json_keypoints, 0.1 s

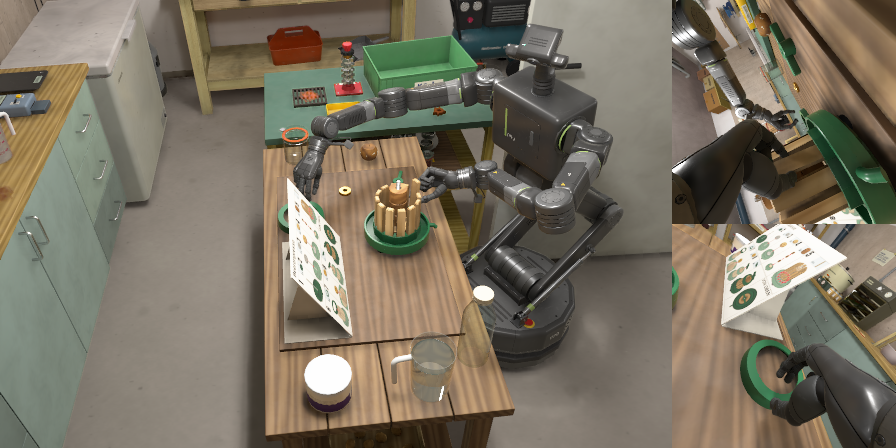R 736 -272 72, 14 7 -99, 86 49 15, 29, tips 15 24 124, 24 69 125, 6 69 125, -10 40 66, -21 39 59. L 504 -13 130, 97 7 -25, -8 100 0, 10, tips 15 -29 124, 15 -63 125, 6 -45 65, -10 -43 58, -22 -41 52. Base. Camera 1410 1123 1286, -36 -66 -66, -86 51 -4
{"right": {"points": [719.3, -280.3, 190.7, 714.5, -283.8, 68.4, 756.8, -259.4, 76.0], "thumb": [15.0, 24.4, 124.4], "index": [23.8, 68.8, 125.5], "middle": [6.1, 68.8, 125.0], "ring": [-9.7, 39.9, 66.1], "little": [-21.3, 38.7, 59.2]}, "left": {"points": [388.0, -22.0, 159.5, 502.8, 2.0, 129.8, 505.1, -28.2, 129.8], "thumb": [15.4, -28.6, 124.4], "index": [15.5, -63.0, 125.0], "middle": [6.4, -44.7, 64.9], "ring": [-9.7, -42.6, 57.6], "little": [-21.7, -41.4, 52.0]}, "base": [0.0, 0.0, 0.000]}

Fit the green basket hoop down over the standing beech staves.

{"right": {"points": [719.6, -280.6, 191.2, 714.9, -283.9, 68.8, 756.7, -259.9, 76.3], "thumb": [14.9, 24.1, 124.4], "index": [23.8, 68.5, 125.5], "middle": [6.1, 68.2, 125.3], "ring": [-10.6, 40.1, 66.2], "little": [-21.1, 38.6, 59.2]}, "left": {"points": [388.1, -22.1, 159.5, 503.3, -3.2, 129.8, 504.8, -23.2, 129.8], "thumb": [15.7, -36.0, 122.4], "index": [16.2, -57.0, 123.4], "middle": [6.3, -44.8, 65.2], "little": [-21.2, -41.4, 51.8]}, "base": [0.0, 0.1, 0.000]}
